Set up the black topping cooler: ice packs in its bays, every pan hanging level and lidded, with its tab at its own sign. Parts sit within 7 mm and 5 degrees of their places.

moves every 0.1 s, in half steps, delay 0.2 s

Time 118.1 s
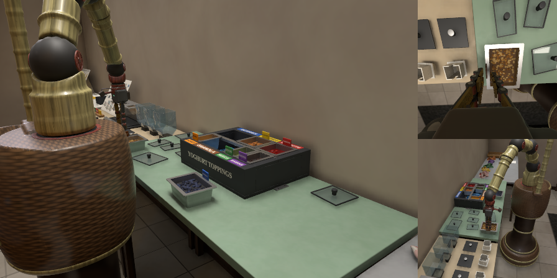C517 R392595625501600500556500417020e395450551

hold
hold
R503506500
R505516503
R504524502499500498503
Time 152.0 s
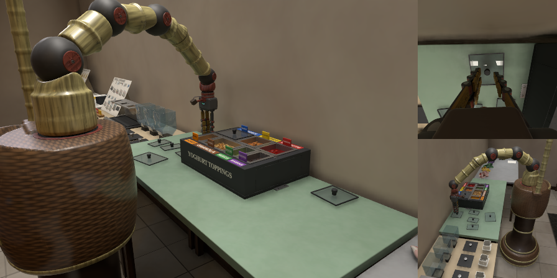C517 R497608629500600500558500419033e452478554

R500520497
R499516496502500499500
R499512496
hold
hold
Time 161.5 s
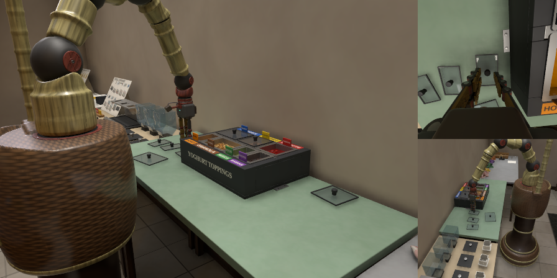C517 R472608594501600500549500413032e441453540

R502504496
R502512496
R502518496
R502520499501500502500
R500518500
R499512498
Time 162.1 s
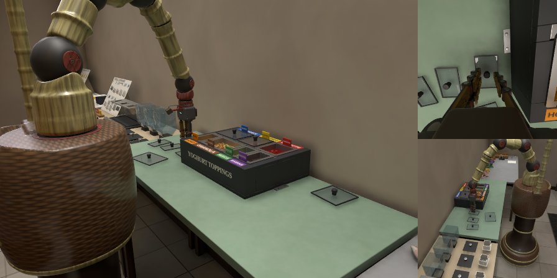C517 R473611594500600500549500413032e442456541

hold
R499498496
hold
hold
R500496497500500500468
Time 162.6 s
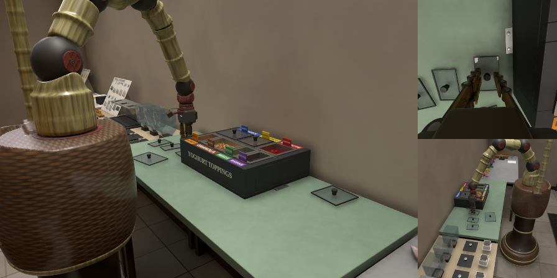C517 R473615594500600500549500413032e443458542

hold
hold
R499496498
hold
hold
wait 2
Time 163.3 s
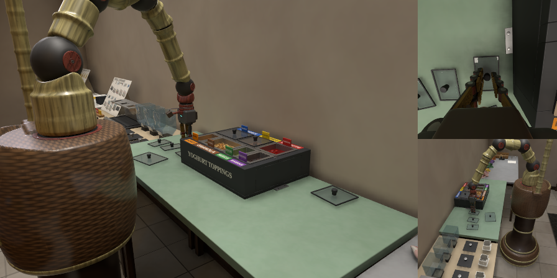C517 R473615594500600500549500413017e443458542

hold
hold
hold
hold
R500484497
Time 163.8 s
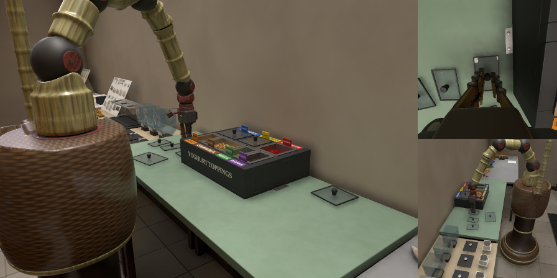C517 R473615594500600500549500413015e443458542

R500470497
R500446497
R499426496
R505410493
R513406484
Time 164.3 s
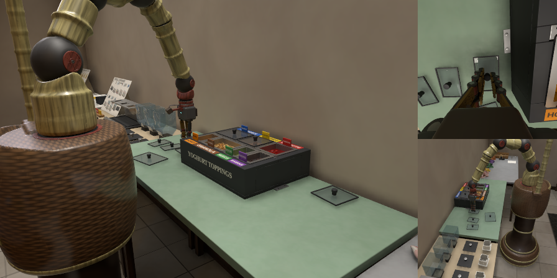C517 R473609594500600500549500413015e442454540

R528404468498498501500
R543406452498496501500
R560420435500494500500
R568436426500494500500
R565460428497494500500
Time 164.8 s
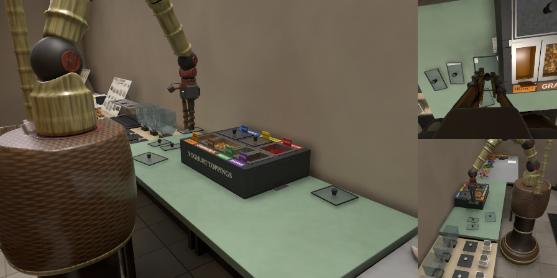C517 R479585588500600501550501413015e440437528

R554482440497496500500
R540508458
R526524472499498498500
R513538484
R506540492
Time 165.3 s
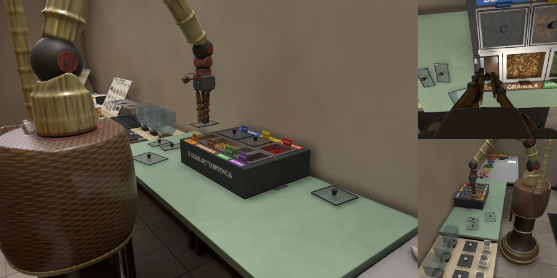C517 R493576572499600501554501416015e446432517

R500530494
R500516497
R497504497
hold
hold
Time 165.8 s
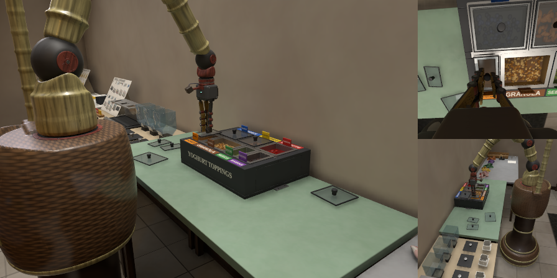C517 R496586570500600500554500416015e449437519

hold
R496500495
R493504492
R495506494
R498508494
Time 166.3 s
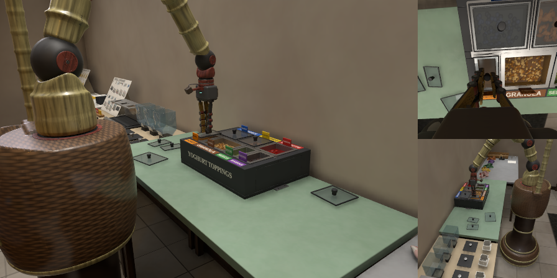C517 R496586570500600500554500416015e449437519

R499510496
R500508497
hold
hold
R497498497500502500517
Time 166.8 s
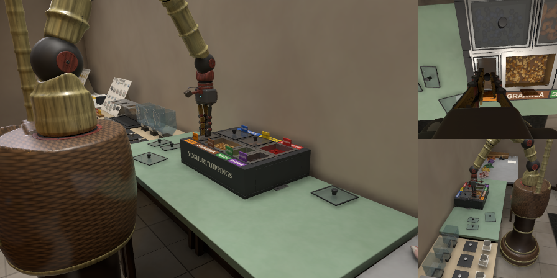C517 R495589569500600500554500416015e450439520

hold
hold
hold
hold
hold
R500496497
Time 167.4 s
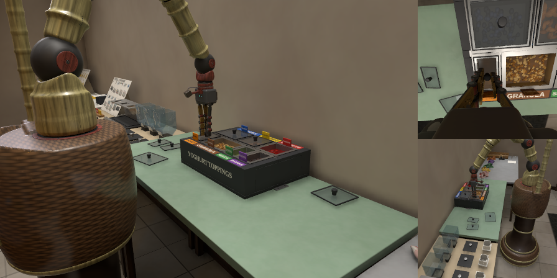C517 R495590569500600500553500416019e450439520

hold
hold
hold
R500486497
R499472498
R496458501
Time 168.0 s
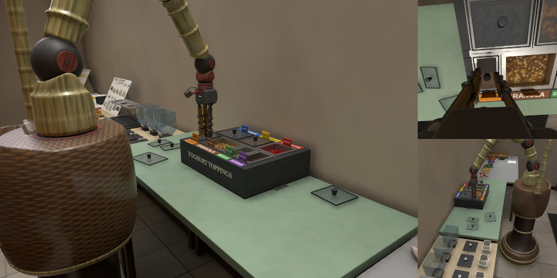C517 R495590569500600500553500416032e450439520

R490454506
R477464522
R462482538
R444494558500502500500
R434496570500504500500
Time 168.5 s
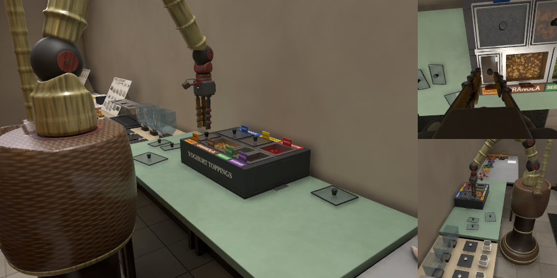C517 R493581572500600500553500415032e446434518

R426498574500504500500
R426500574501504502500
R428510575
R428528575503504500500
R428552575
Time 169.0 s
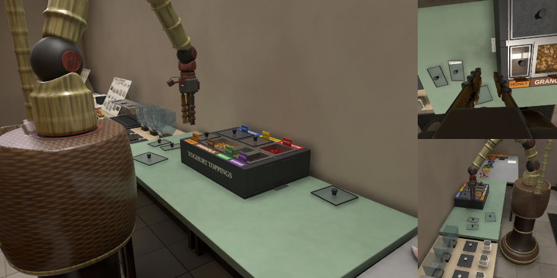C517 R475581591500600499551499414032e437436528

R432570571501504502500
R441576561
R454572547503502500500
R469560529
R482546513
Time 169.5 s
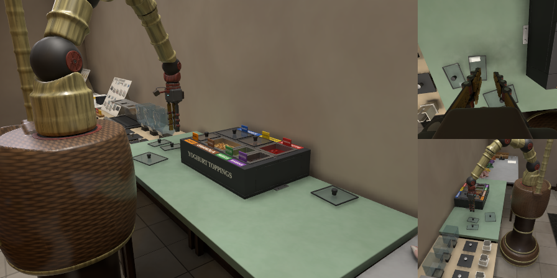C517 R458594609500600499548499412032e430449544

R493528504
R497516500
hold
R500500497
hold
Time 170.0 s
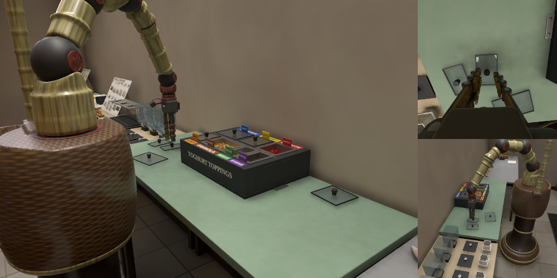C517 R452608616500600499548499412032e429458551

hold
hold
R500504497
R500512497
R500518497
R500518497
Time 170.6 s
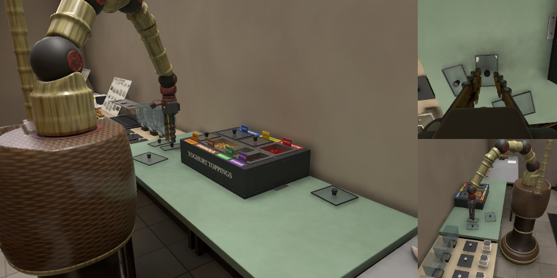C517 R452609616500600500548500412032e429459551

R500516497
R500512497
R499504498
hold
hold
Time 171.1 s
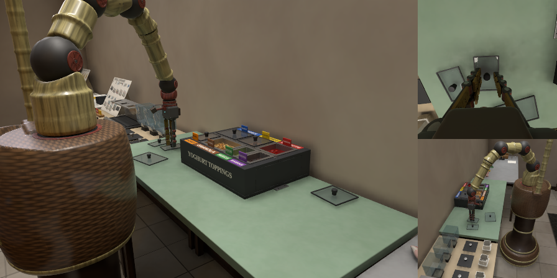C517 R452615616500600500548500412032e430463553

R500496497
R500496497500500500468
hold
hold
hold
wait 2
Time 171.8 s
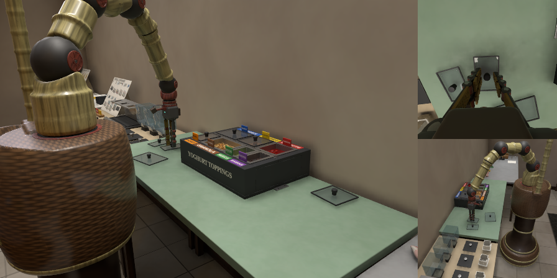C517 R452615616500600500548500412028e430463553

hold
hold
hold
hold
hold
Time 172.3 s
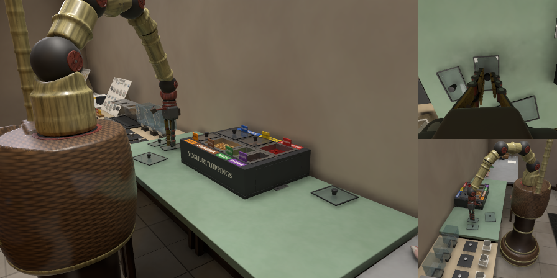C517 R452615616500600500548500412016e430463553

hold
R500486497
R502474496
R507452489
R515434477
R527418461
